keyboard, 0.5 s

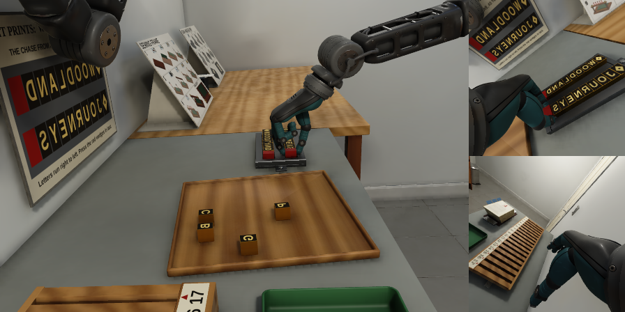R -266 -4 377, 0 100 0, -5 0 -100, 96, tips 15 -12 123, 21 106 124, 4 106 125, -13 107 122. L 100 299 818, 1 100 0, 100 -1 -4, 9, tips 15 -29 124, 15 -62 125, 7 -44 63, -10 -42 56. Camera 1213, -3 35 94, 100 8 0

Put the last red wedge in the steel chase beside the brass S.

L> f1 x9 thumb -2 18 7 index -4 -18 7 ring 0 -1 0
